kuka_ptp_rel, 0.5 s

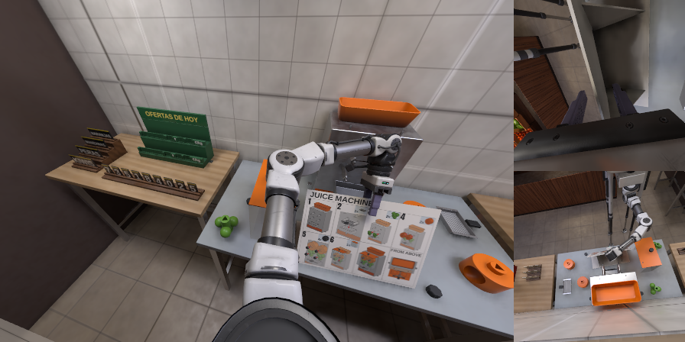R joints -11 95 92 71 -122 -103 25, 697 -264 235, -50 -2 -87, 87 3 -50, 48. Torso joints 677. Base. Camera 252 21 717, 74 19 -65, 24 -97 0

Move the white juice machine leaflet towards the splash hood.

GRIP(25.4)
